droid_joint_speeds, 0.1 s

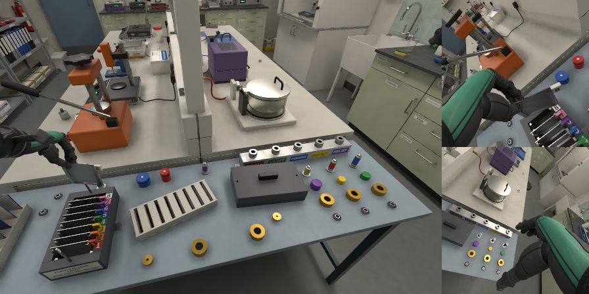R joints 68 71 -20 100 76 -105 17, 428 -415 548, 0 0 -100, 100 0 0, 96, tips 15 -12 123, 21 106 124, 4 106 125, -13 107 122, -28 104 102. L joints 13 63 -9 101 56 -59 17, 508 403 232, 7 -4 -100, -100 0 -7, 0, tips 15 -41 124, 24 -52 125, 6 -54 125, -10 -42 57, -22 -42 51. Torso joints 440. Base. Head -2 41. Camera 85 -3 648, 75 -3 -66, -4 -100 0

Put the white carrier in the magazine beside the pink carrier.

[0.00, 0.00, 0.00, -0.01, -0.01, 0.00, -0.01, 0.00, 0.000, 0.000, 0.000, 0.000, 0.000, 0.000, 0.000, 0.000, 0.000, 0.000, 0.000, 0.000, 0.000, 0.000, 0.000, -0.15, -0.15, -0.05, -0.22, -0.47, 0.15, 0.42, 1.00, 0.000, 0.000, 0.000, 0.000, 0.000, 0.000, 0.000, 0.000, 0.000, 0.000, 0.000, 0.000, 0.000, 0.000, 0.000, 0.000, 0.000, 0.000, 0.00, 0.00, 0.00]
